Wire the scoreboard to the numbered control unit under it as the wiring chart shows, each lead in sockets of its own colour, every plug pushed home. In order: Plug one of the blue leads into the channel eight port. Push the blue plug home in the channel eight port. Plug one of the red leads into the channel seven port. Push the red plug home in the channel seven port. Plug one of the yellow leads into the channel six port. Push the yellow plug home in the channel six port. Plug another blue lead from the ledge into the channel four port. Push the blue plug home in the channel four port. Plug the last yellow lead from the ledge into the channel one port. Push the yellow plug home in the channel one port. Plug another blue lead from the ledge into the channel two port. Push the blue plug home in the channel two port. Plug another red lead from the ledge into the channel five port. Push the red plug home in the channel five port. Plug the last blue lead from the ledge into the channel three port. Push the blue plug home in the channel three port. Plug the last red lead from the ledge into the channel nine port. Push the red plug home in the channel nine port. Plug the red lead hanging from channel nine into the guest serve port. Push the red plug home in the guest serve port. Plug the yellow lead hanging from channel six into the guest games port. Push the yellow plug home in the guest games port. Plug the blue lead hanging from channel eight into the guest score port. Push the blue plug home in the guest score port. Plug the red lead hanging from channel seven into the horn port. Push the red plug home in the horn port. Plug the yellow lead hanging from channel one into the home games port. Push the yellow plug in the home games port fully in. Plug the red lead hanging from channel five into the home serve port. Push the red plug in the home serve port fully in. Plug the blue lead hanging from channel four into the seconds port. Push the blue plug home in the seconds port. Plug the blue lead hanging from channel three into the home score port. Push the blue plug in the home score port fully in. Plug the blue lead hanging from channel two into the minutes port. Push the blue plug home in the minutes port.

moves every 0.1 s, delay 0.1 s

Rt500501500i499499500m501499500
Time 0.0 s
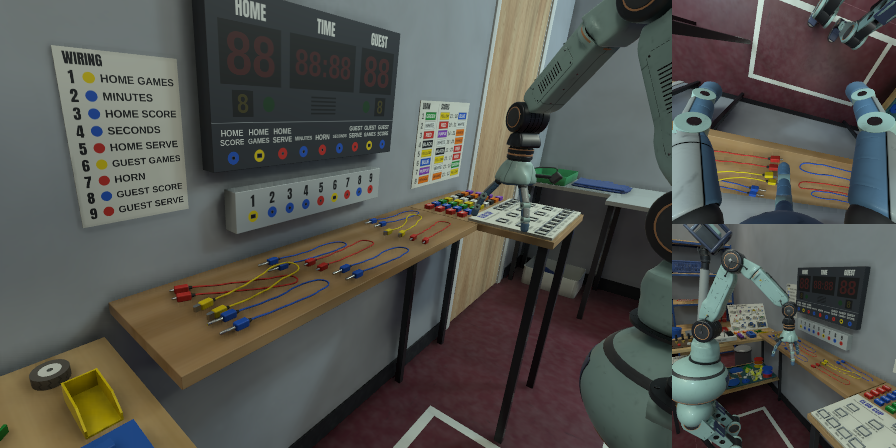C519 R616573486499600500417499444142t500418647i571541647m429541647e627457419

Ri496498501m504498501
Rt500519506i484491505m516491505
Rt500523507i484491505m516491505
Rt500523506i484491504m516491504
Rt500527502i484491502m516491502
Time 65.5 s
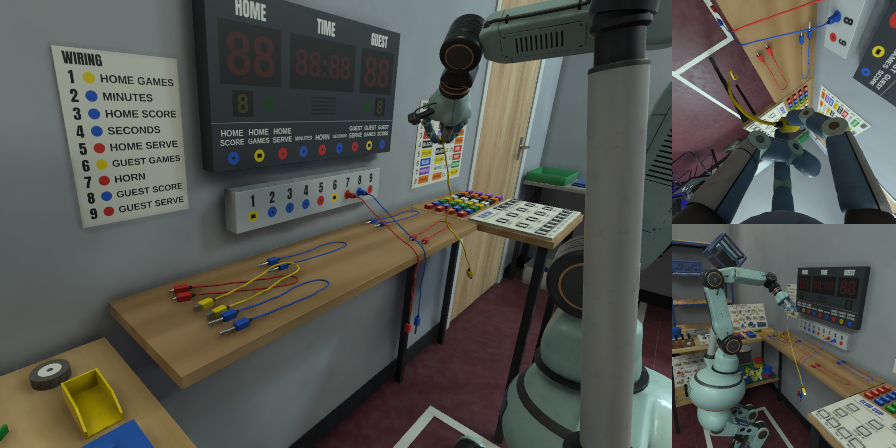C519 R562526476512574566500433575021t500528601i513504645m487504646e625478383

R485515502500484474500
R483519503502485472500
R481521504504485471500
R479524506507485471500
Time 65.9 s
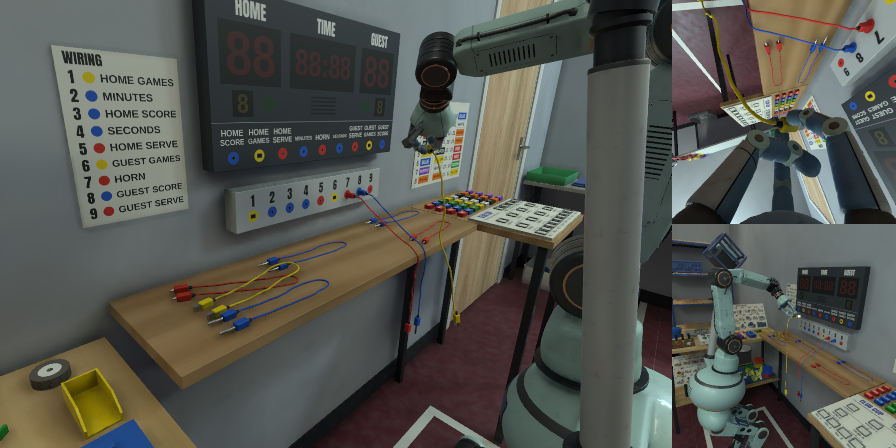C519 R556532477522569569459442571021t500528601i513504645m487504646e618476393

R477527508509484472500
R475530511511484473500
R474533513512484473500
R471536516514484474500
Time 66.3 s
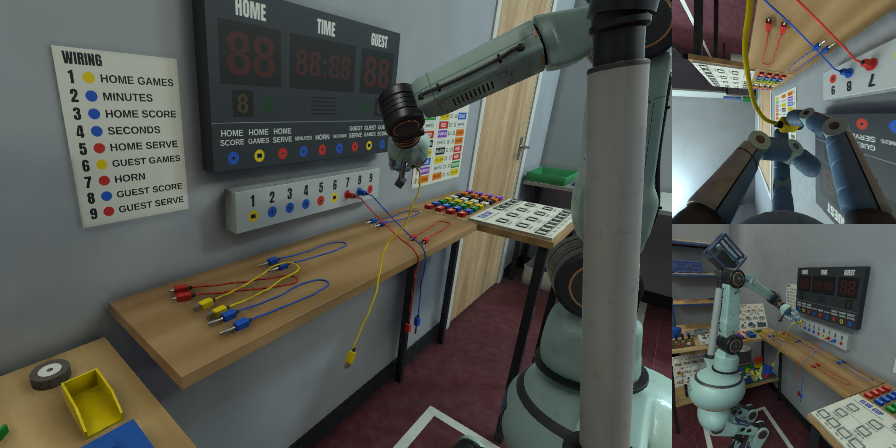C519 R547543481530548582424461551021t500528601i513504646m487504645e602476402

R470537518515483476500
R469537521516484478500
R469535524515486481500
R467533527513488485500
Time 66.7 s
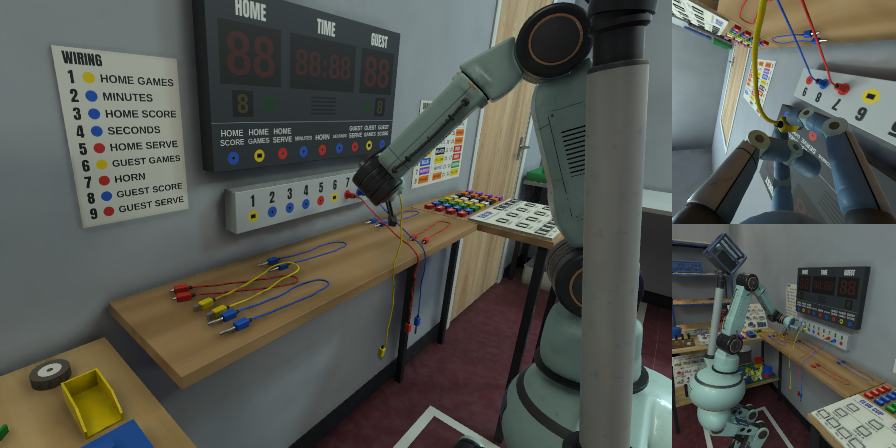C519 R534558489522519596404486525021t500528601i513504646m487503645e578483411

R467529529510491489500
R469524528506494494500
R471518526503497497500
R477511522
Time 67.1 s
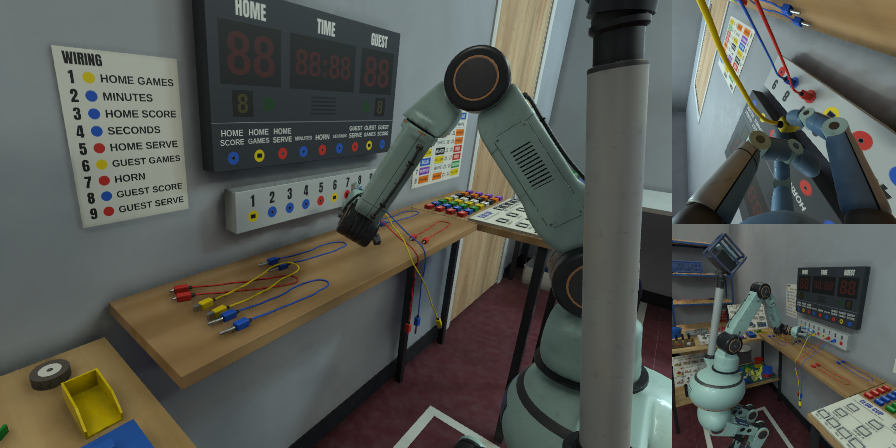C519 R520570502511502599401501511021t500528601i513504646m487503645e558496422

R482507518
R489504512
R493502507
R497501502500499500500
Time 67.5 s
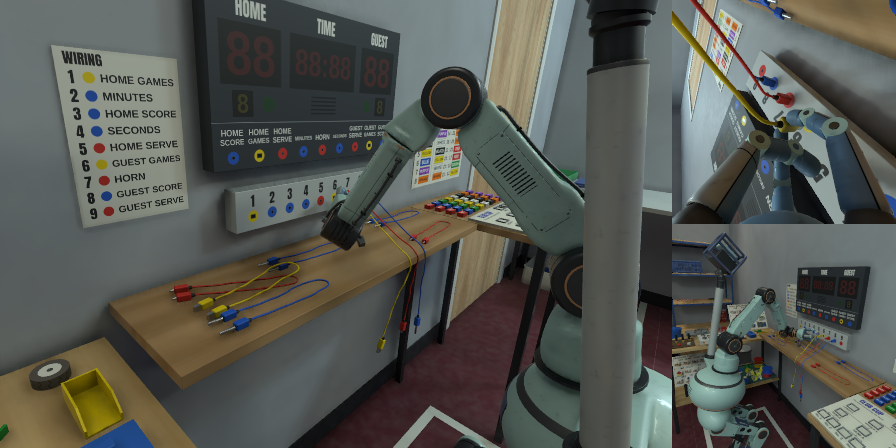C519 R512574509510501599401502510021t500528601i513504646m487503645e552503426

hold
hold
hold
hold
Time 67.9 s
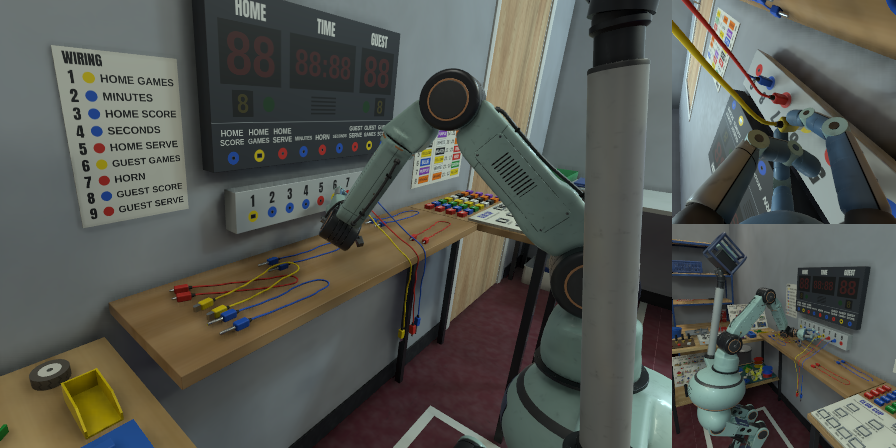C519 R511575510509501600400502509021t500528601i513504646m487503645e551503426

hold
hold
hold
hold
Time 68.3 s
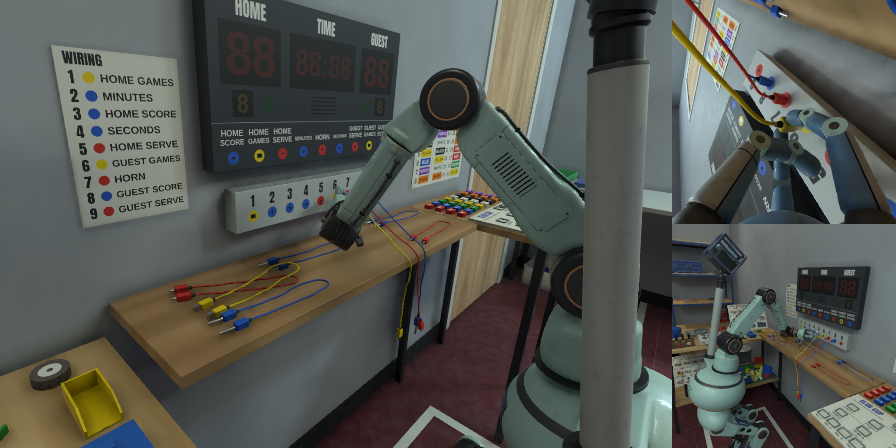C519 R511575510509501600400502509021t500528601i513504646m487503645e551503426

hold
hold
hold
hold
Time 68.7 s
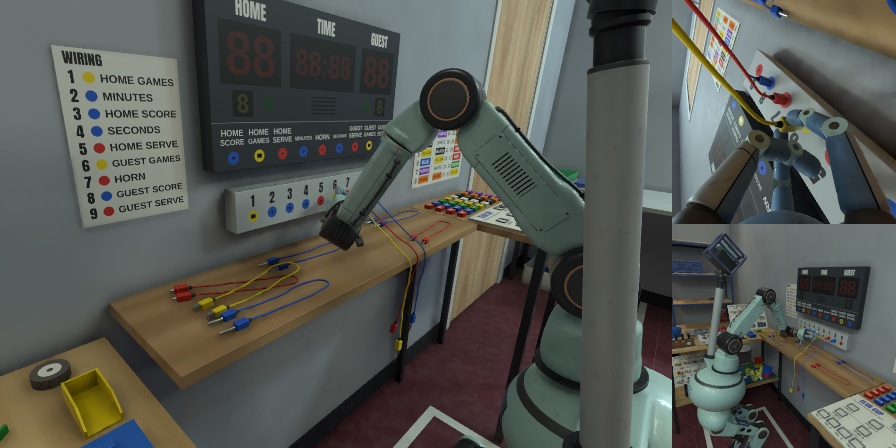C519 R511575510509501600400502509021t500528601i513504646m487503645e551503426

hold
hold
R498500503503500495500
R496501505506501491500
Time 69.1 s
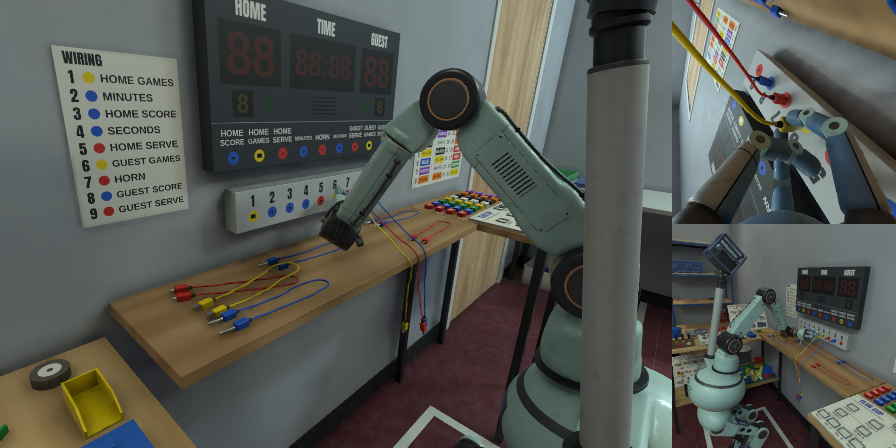C519 R511575510509501600400502509021t500528601i513504646m487503645e551503426

R495501505
R496501503
R497499502
R497500503500500499500
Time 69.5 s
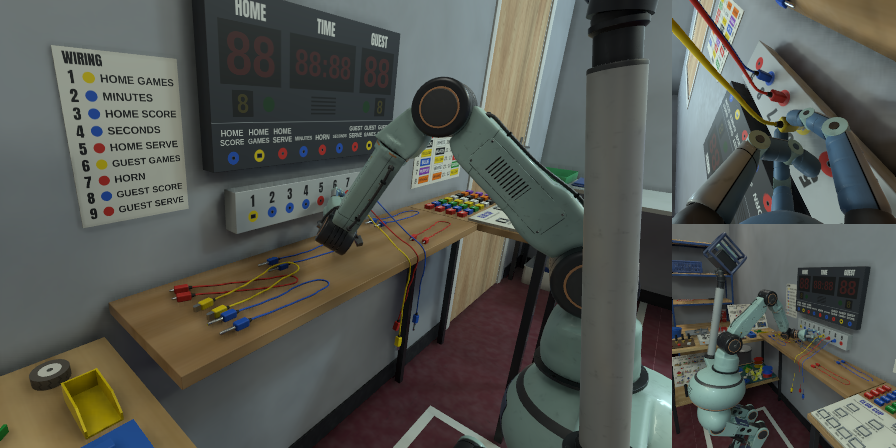C519 R509575512510496599401510510021t500528601i513504646m487503645e549507428

R497500503
R497500503
hold
hold
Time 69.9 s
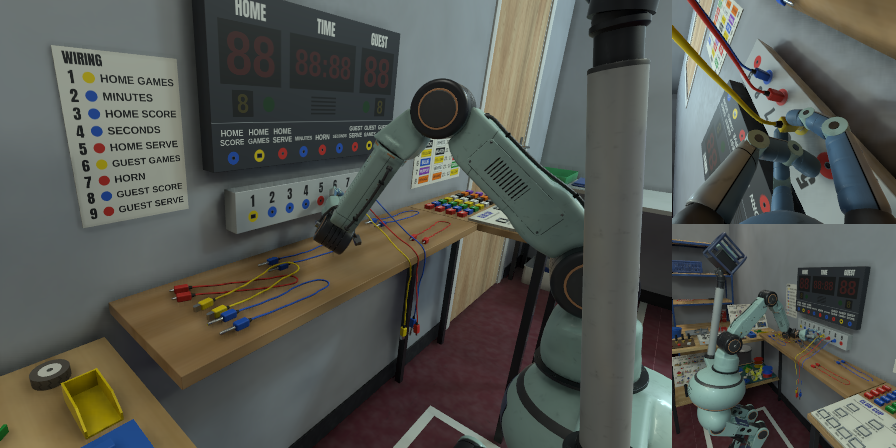C519 R508575513510496599401510510020t500528601i513504645m487503645e548507429

hold
hold
hold
hold
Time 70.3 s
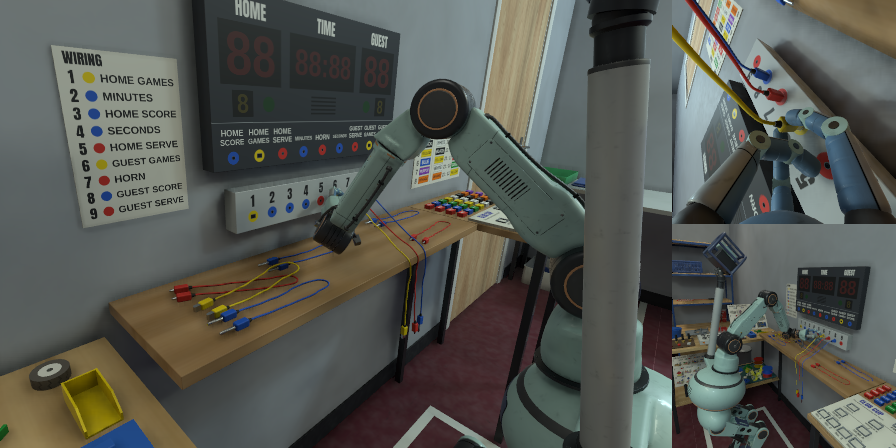C519 R508575513510496599401510510020t500528601i513503645m487502645e548507429

hold
hold
hold
hold
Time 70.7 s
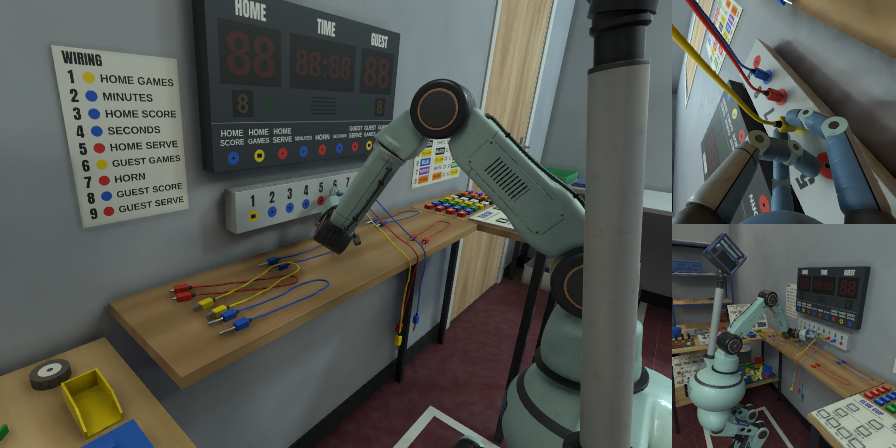C519 R508575513510496599401510510020t500528601i513503645m487502645e548507429

hold
hold
hold
hold
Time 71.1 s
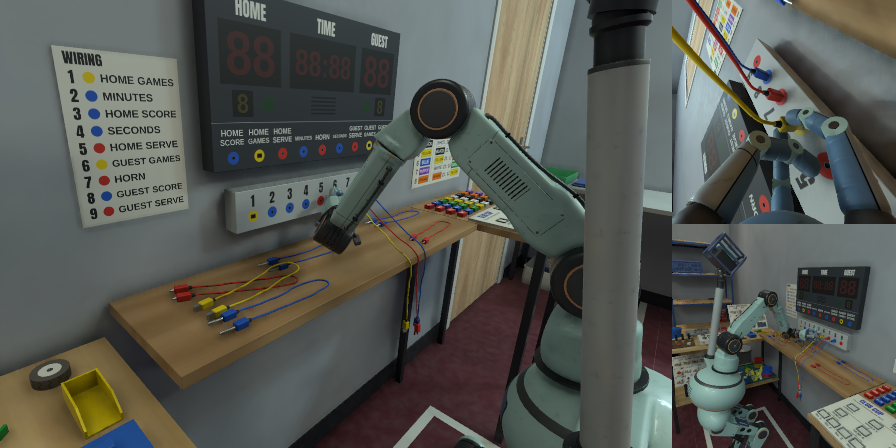C519 R508575513510496599401510510020t500528601i513503645m487502645e548507429

hold
R495500503
R492500504
R493500504
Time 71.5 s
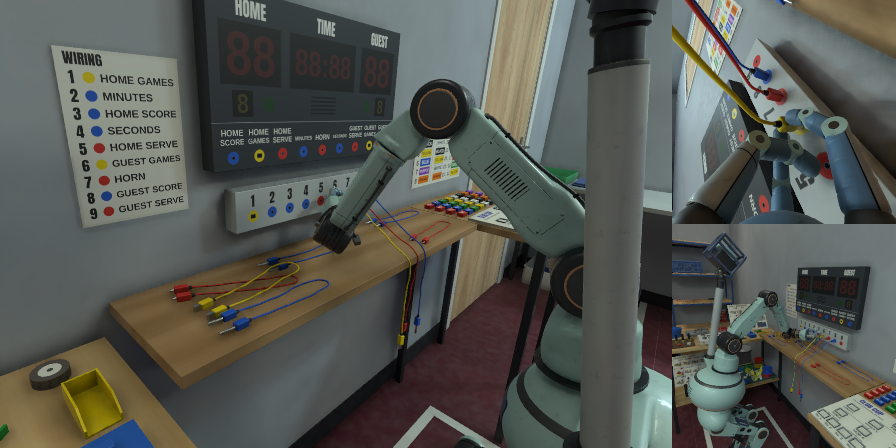C519 R508575513510496599401510510020t500528601i513502645m487501644e548508429

hold
hold
hold
hold
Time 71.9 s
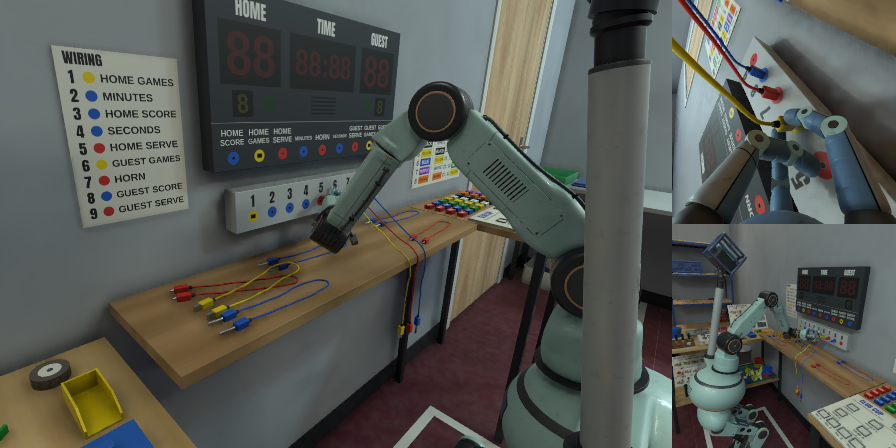C519 R506575514510496599401510511020t500528601i513501644m487500644e547508429

hold
hold
Rt500500498i501502499m499503499
Ri506504499m494504499
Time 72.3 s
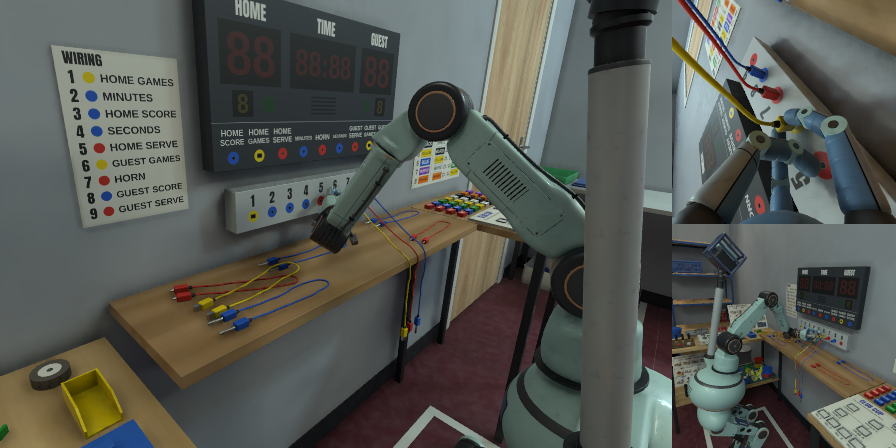C519 R506575514510496599401510510020t500528601i513501644m487500644e547508429

R499500502t500500499i506504499m494504499
Rt500500501i506504499m494504499
Ri508507501m492506501
Rt500500502i506507503m493508503
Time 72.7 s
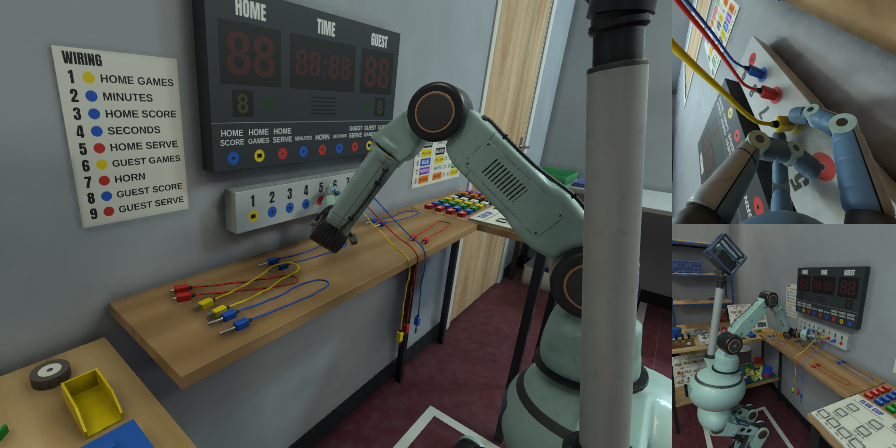C519 R506575514510496599401510510028t500528600i519505643m482504643e547508429

Rt500500502i503506503m496507503
hold
Ri499502501m501503501
hold
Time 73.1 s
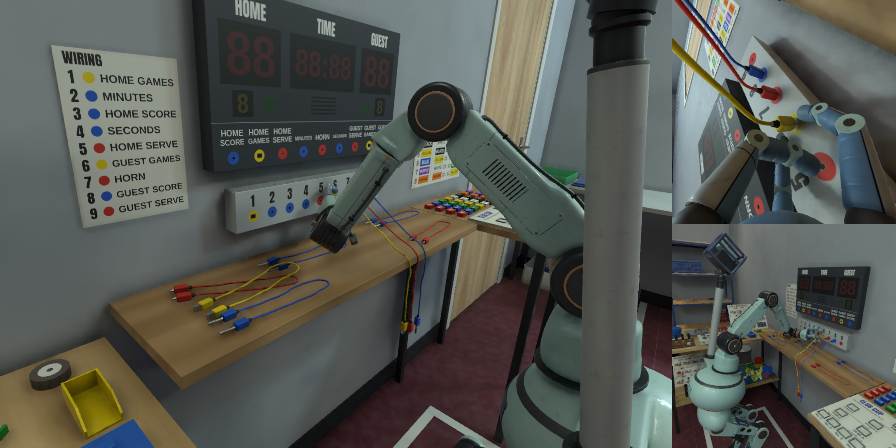C519 R506575514510496599401510510038t500528602i524512646m476511646e547508429

Rm501501501
hold
hold
hold
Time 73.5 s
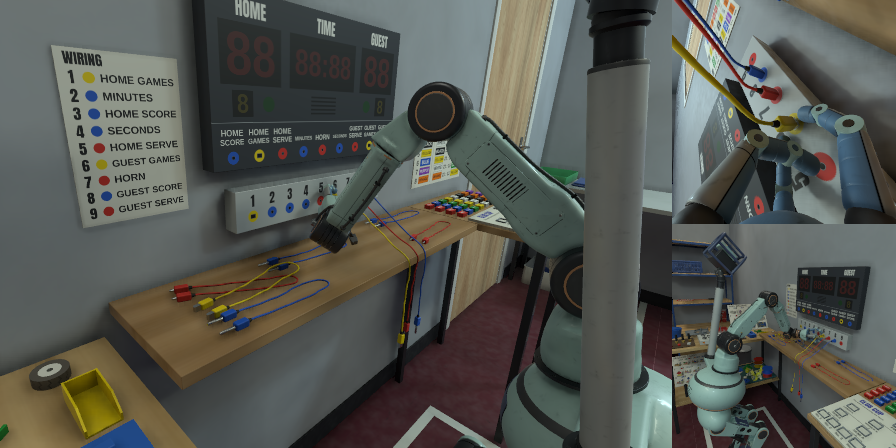C519 R506575514510496599401510510038t500528602i523513646m477513647e547508429

hold
hold
hold
hold
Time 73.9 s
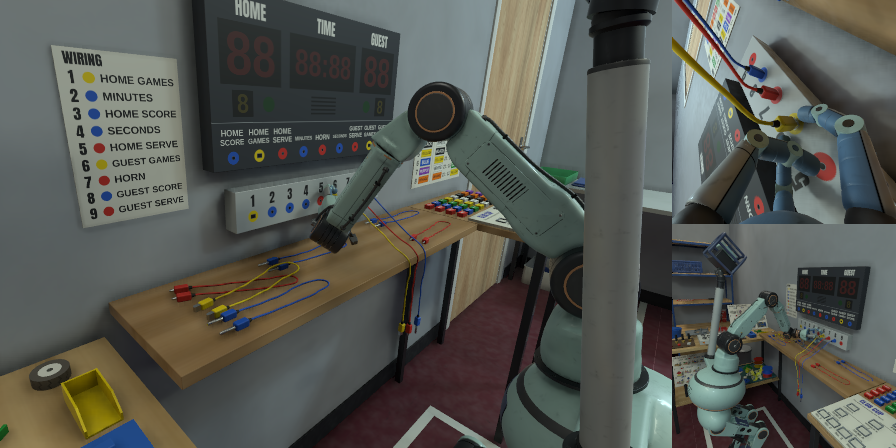C519 R506575514510496599401510510038t500528602i523513646m477513647e547508429

hold
hold
hold
hold
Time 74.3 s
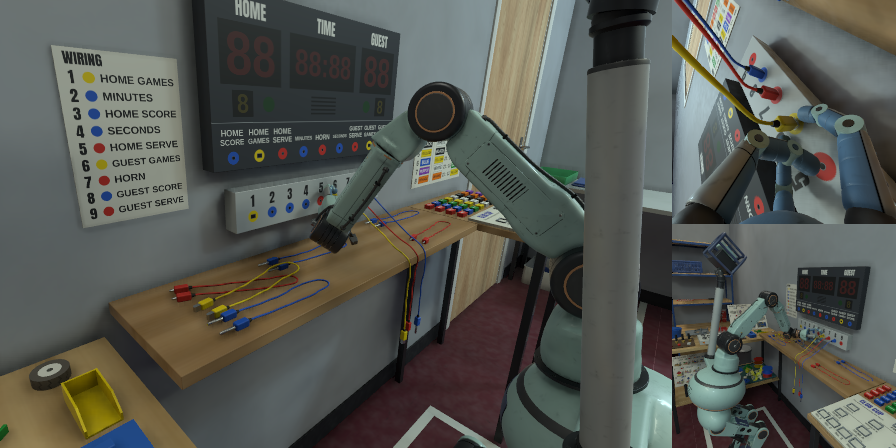C519 R506575514510496599401510510038t500528602i523513646m477513647e547508429

R504500496499504503500
R508500492498508506500
R509500491498509507500
R508500492498509506500
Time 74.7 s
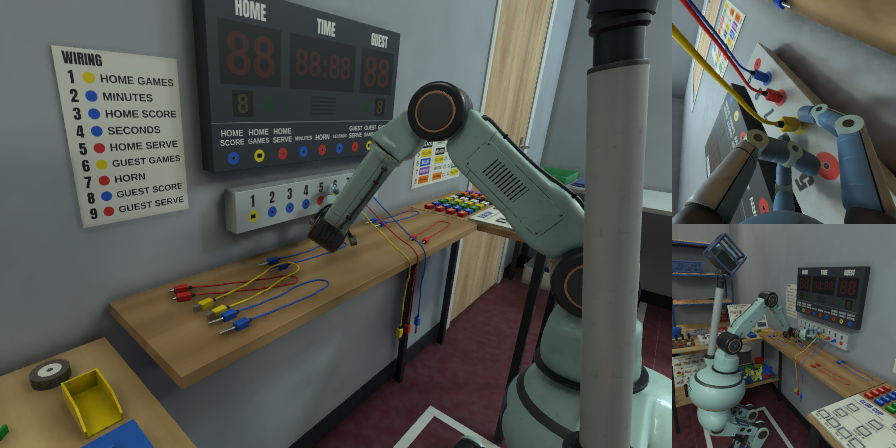C519 R508575513516497599401506516038t500528602i523513646m477513647e547508428

R505500495498506504500
R502500498
hold
hold
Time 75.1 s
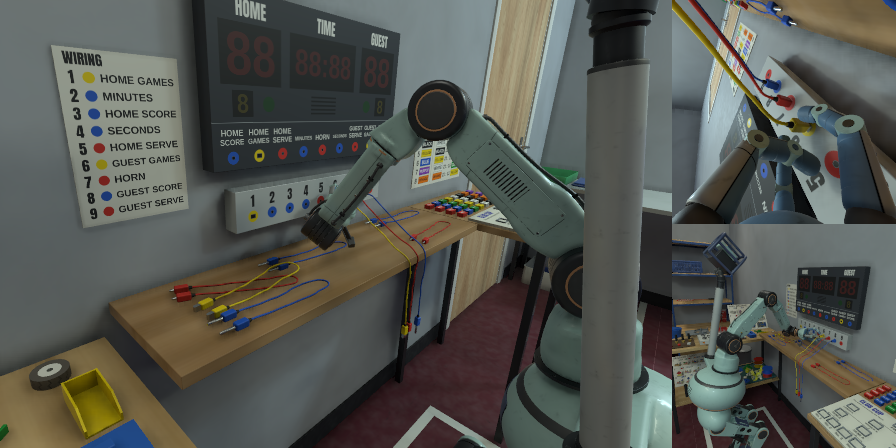C519 R510575510524501597403501524038t500528602i523513646m477513647e547508427

hold
hold
hold
Ri498499500m502499500
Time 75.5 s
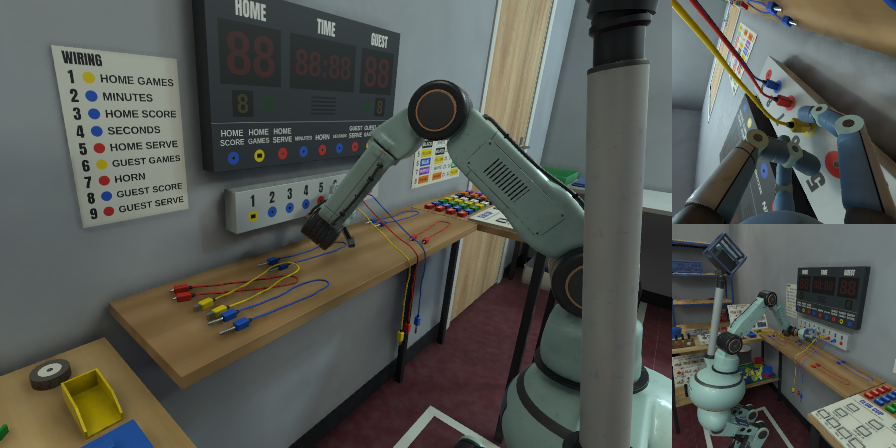C519 R510575510524501597403501524038t500528602i523513646m477513647e547508427

Ri493497501m506496501
Rm507496501
Ri493497501m507496501
Ri493496500m508496499
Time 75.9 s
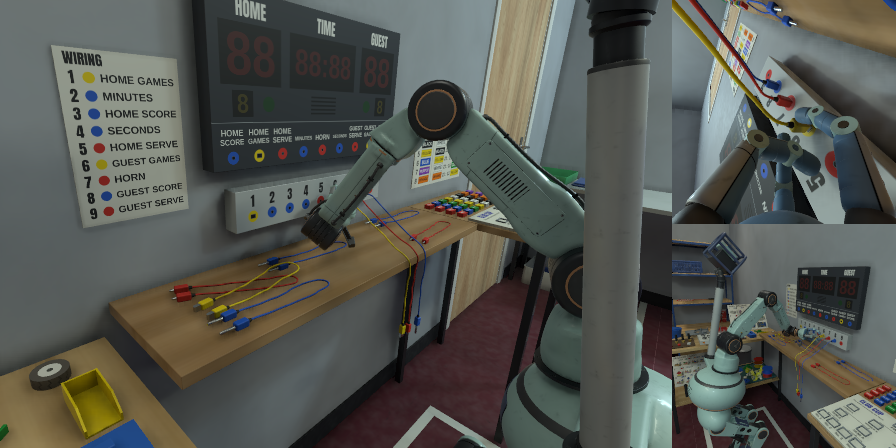C519 R510575510524501597403501524032t500528602i519511647m481511648e547508427

Ri492495499m509495498
Ri491495498m509495497
Ri491495498m507496498
Ri491496498m509496498
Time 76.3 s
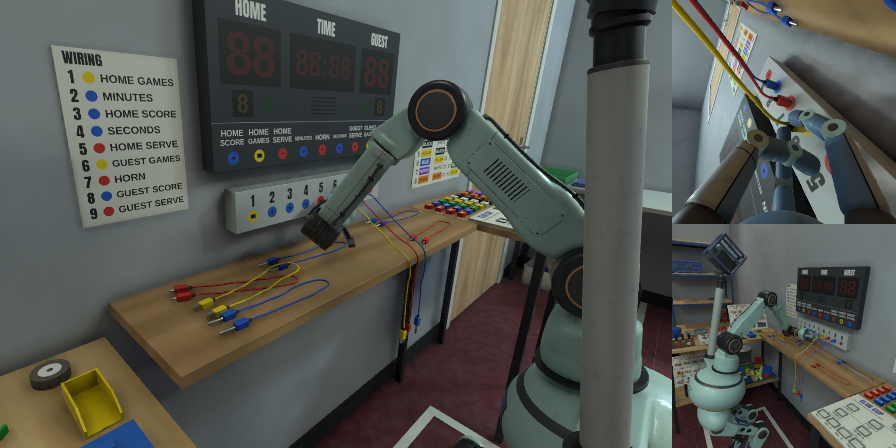C519 R510575510524501597403501524019t500528602i512506647m490505647e547508427

Ri490496497m509497498
Ri487496495m511497497
Rt500500497i484496492m513497494
Rm514497492
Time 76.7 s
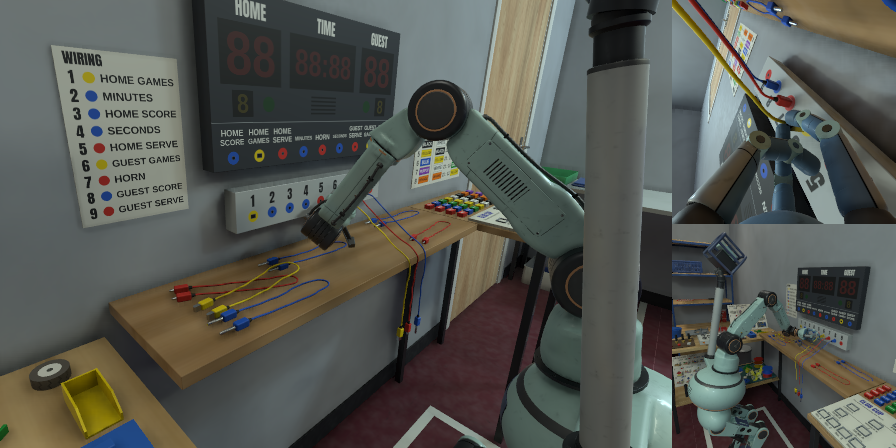C519 R510575510524501597403501524016t500528602i511504649m492503647e547508427

Rm512500494
hold
R501499500
hold
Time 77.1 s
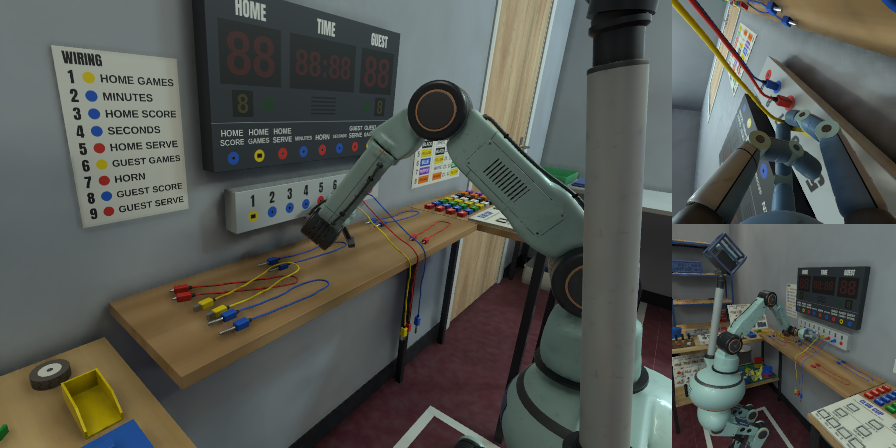C519 R510575510524501597403501524015t500528599i511504649m493503647e547508427

hold
hold
hold
hold
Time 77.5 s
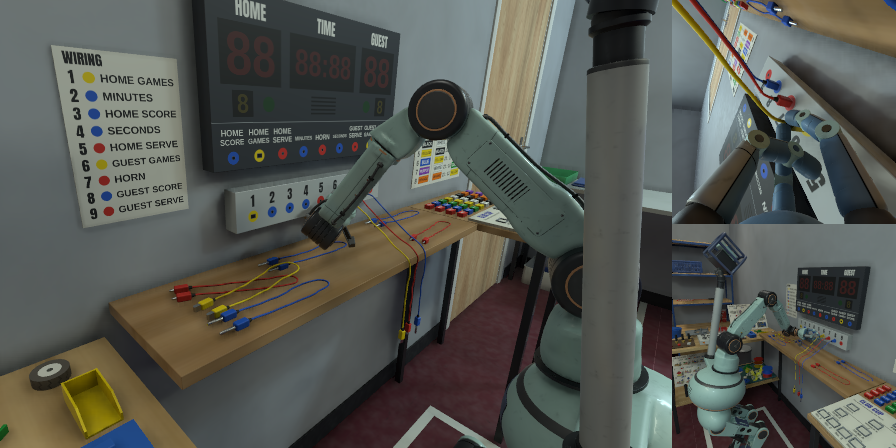C519 R510575510524501597403501524015t500528599i511504649m493503647e547508427

hold
hold
R498499503
R495499506
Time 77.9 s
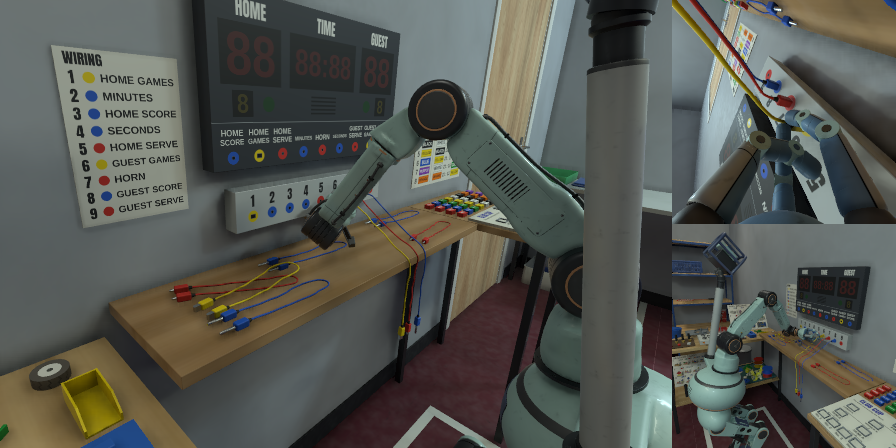C519 R510575510524501597403501524015t500528599i511504649m493503647e547508427

R492499508
R491498509
R490499509t500500501m503509499
R489500509t500500502m502513500
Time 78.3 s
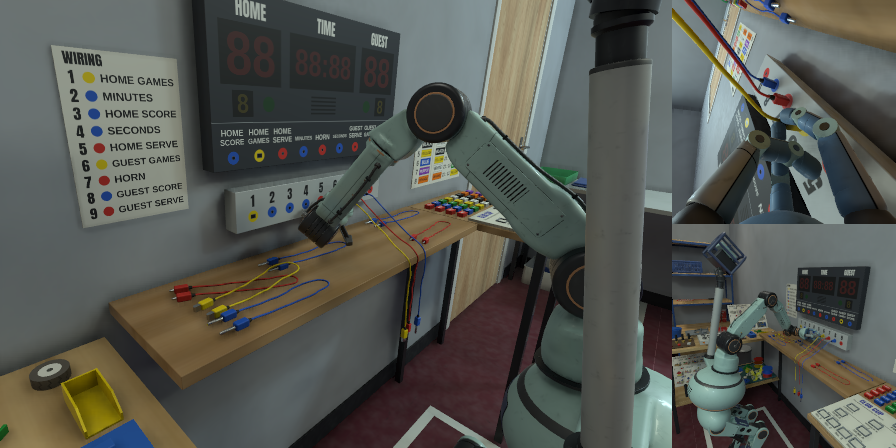C519 R509574512524501597403501524016t500528599i511496647m493496645e546509428

R491500509t500500503m499514502
Rt500500501m497515504
Rt500500498m496516506
Rm498514506
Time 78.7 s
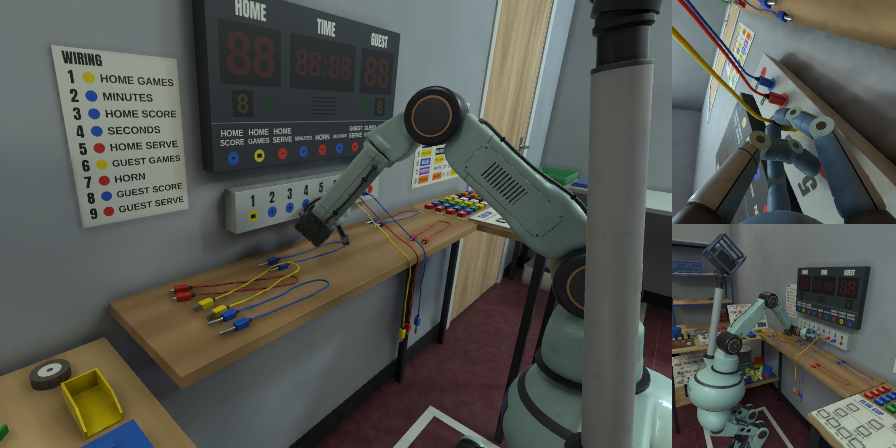C519 R507575513525501597403501525020t500528602i509491644m490491642e545510428

R494498506
hold
hold
Rt500500501i499506501m494505503
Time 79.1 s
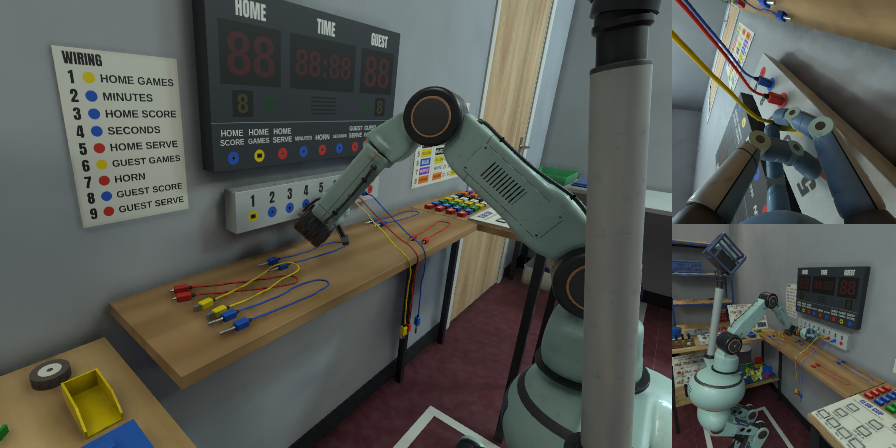C519 R507575513525501597403501525021t500528599i508490643m489490642e545511428

Ri507504500m494504500
Rt500500502i506505500
Rt500500502i504508501m495507500
Ri501513501m495506500
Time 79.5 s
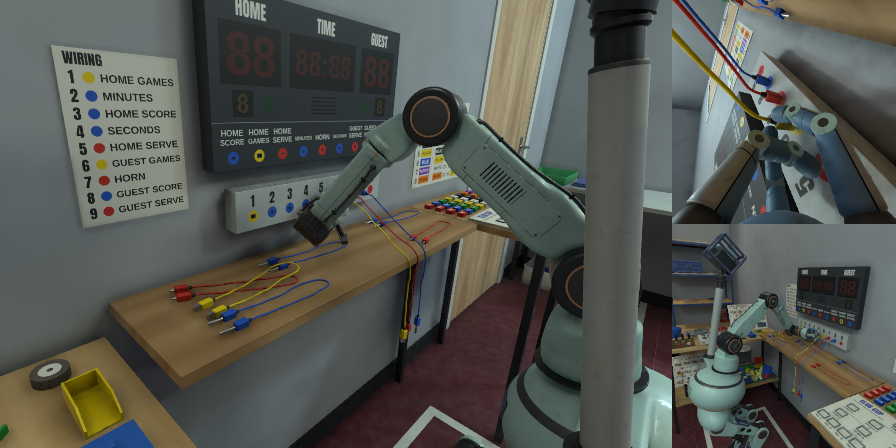C519 R506574514524501597403501524027t500528601i513488641m484492641e545511428

Rt500500498i502513501m492505501
Ri504512502m489505503
Ri511508504m489504503
Ri517503505
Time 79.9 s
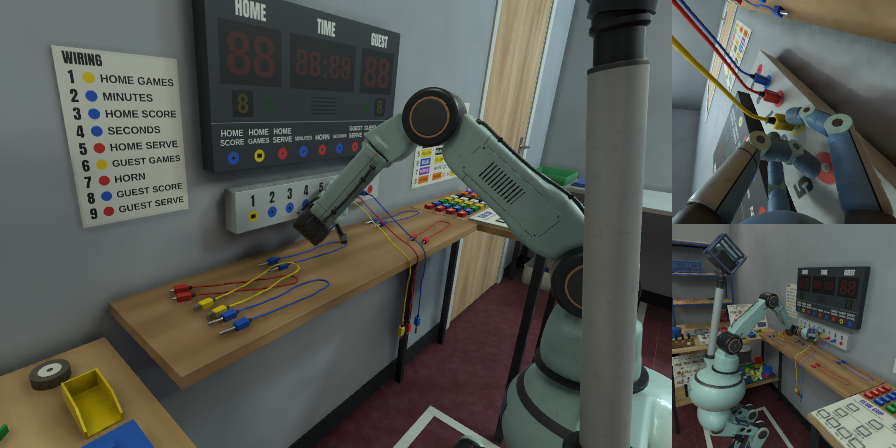C519 R505574515524501597403501524029t500528600i516503644m477498642e545511429

Ri510502503m499506502
Rt500500501i501504500m503509502
Ri495505499m505510502
Rt500500502i495505499m504507501
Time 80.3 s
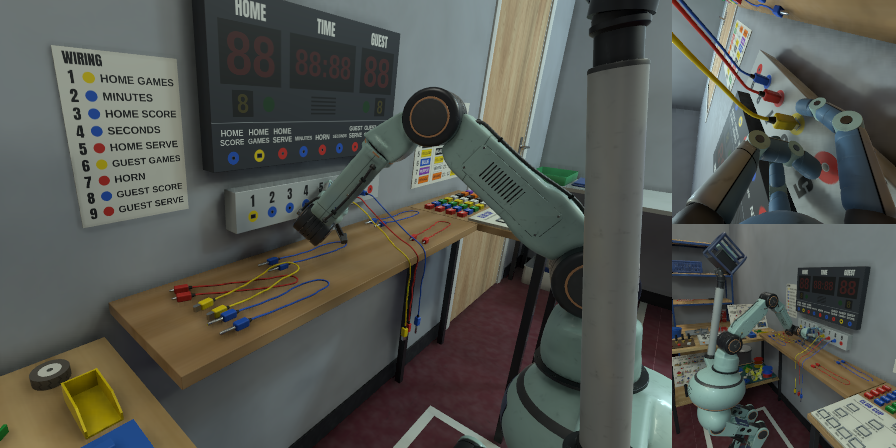C519 R505574515524501597403501524041t500528600i528508648m472505645e545511429

Rt500500502m503504500
Rm502502500
Ri499501500
Ri498502500
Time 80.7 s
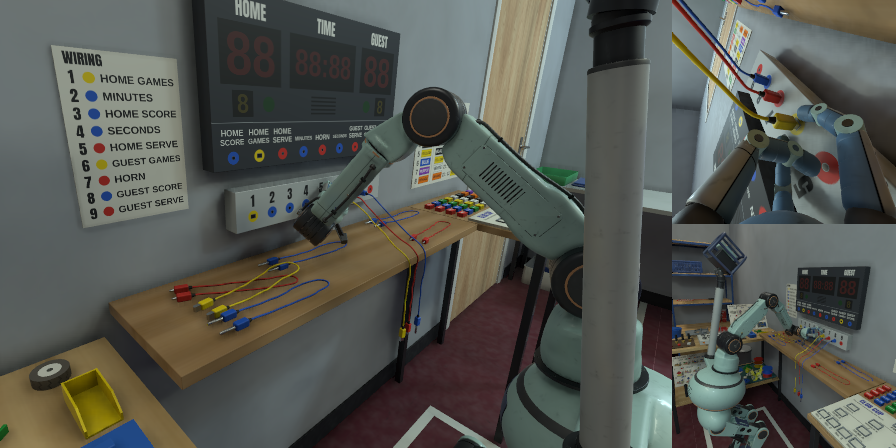C519 R505574515524501597403501524038t500528602i524512647m476512646e545511429

Ri498503500
Ri497503500
Ri498503500
Ri499503500
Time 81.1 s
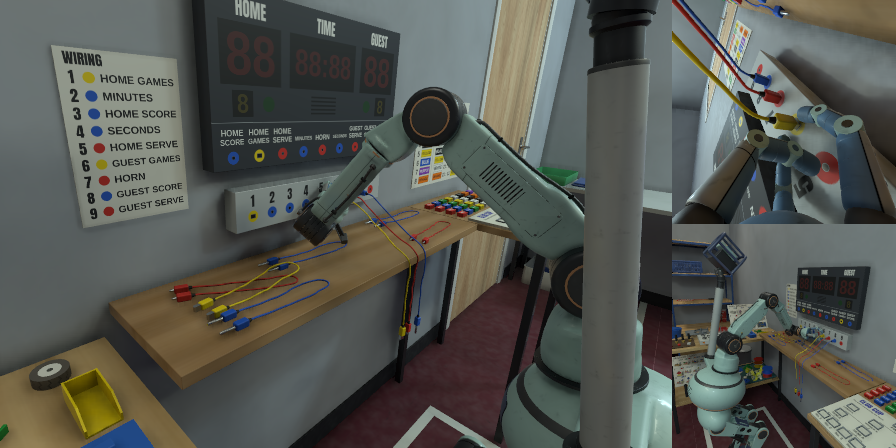C519 R506574514524501597403501524038t500528602i522513647m477512646e545511429

hold
Ri501503500
R500500500i502503501
R502500499i503503501
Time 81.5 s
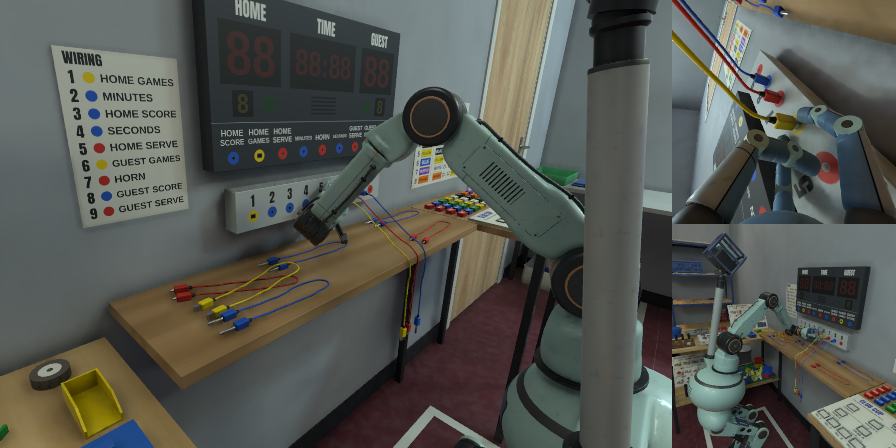C519 R506574514524501597403501524037t500528602i522513646m477512646e545511429

R505500497i504503501
R510500495i503501501
R512500494i500499500m500501500
R511501494501501500500i498498499
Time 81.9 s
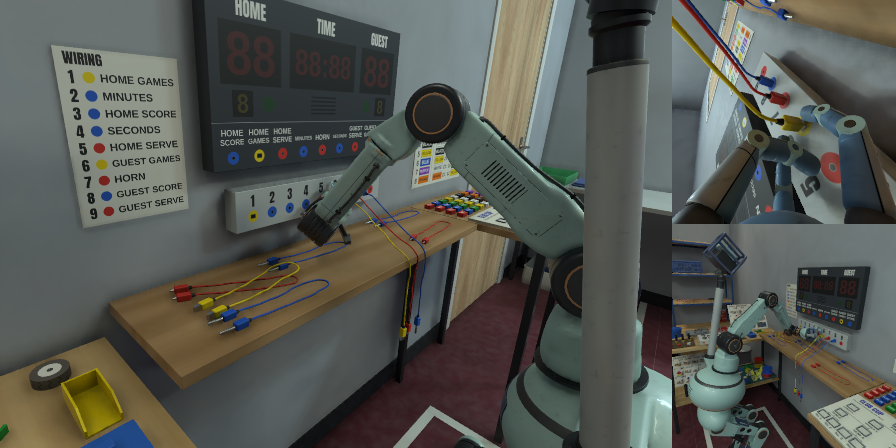C519 R508574513524501597403501524040t500528602i525516647m477513646e546509428

R507500496
R503500498
Ri499499500
hold
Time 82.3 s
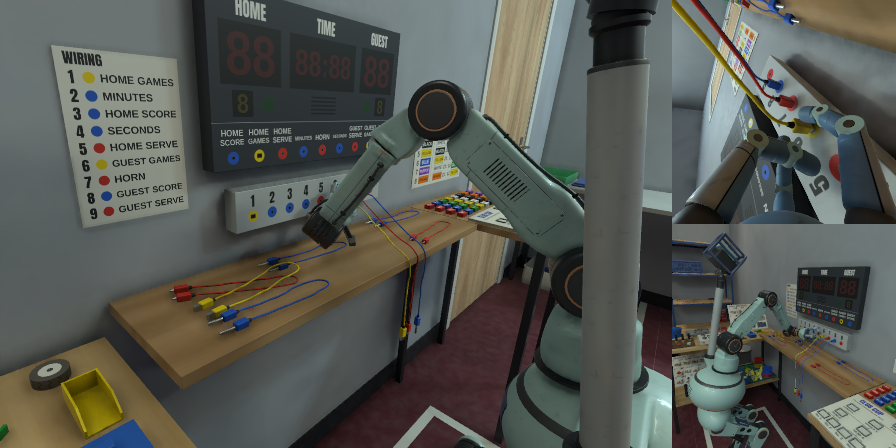C519 R511574511524500597403501524039t500528602i523514646m477513646e547508427

hold
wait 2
Ri494496501m506496501
hold
Ri494496501m506496501
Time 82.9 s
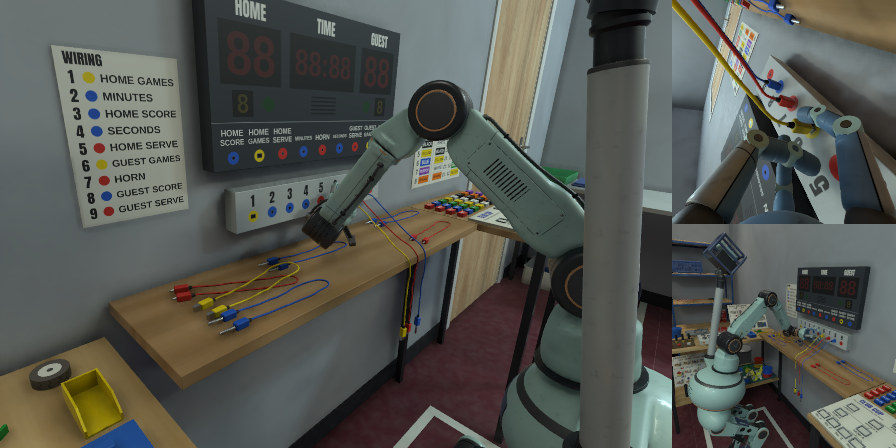C519 R511574511524500597403501524035t500528602i521512647m479512647e547508427

Ri493496500m507496500
Ri492495499m508496500
Ri491495498m509495499
Ri490495497m509495497
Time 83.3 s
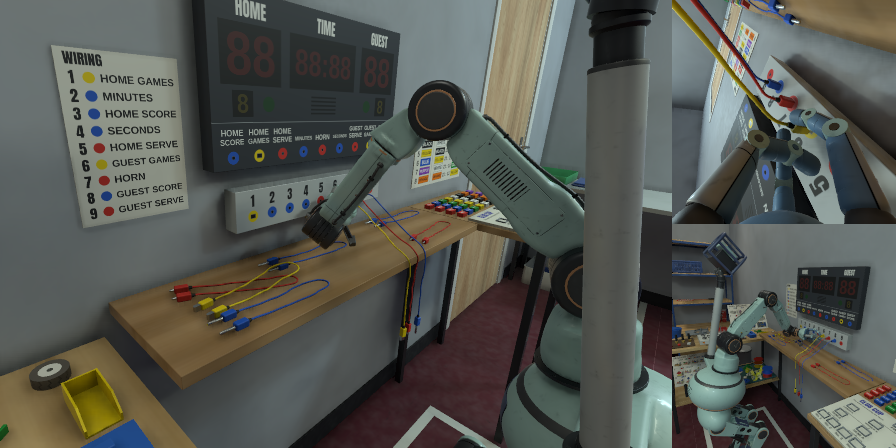C519 R511574511524500597403501524023t500528602i513507648m487507648e547508427

Ri490496497m506497498
Ri489497497m508496497
Ri488497496m511495495
Rt500500498i486497493m513495493
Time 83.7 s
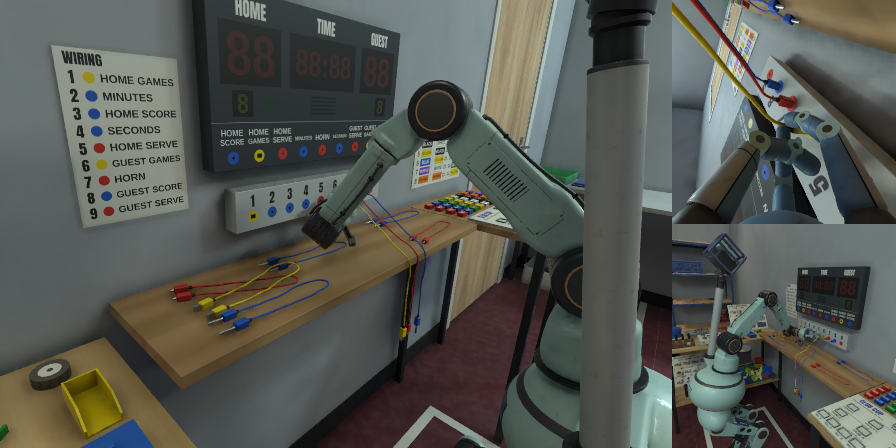C519 R511574511524500597403501524016t500528602i509504648m491504647e547508427

Ri484497492m515495492
Ri484498491m516495491
R500500499i483499491m516496491
R498500499
R495500501
R493500504
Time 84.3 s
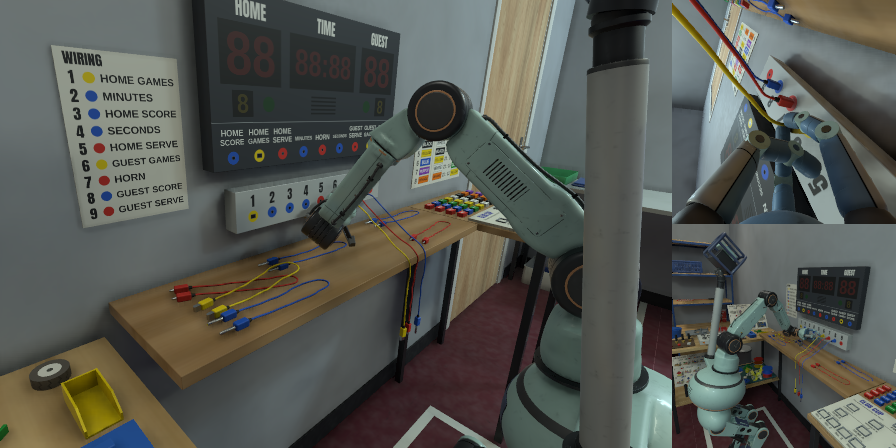C519 R511574511525500597403501525015t500528600i508503647m491504647e547508427

R490500506
R489500508t500500502i495506499m507504499
R488500509t500499499i494510499m509509499
R488500509i495511500m508509499
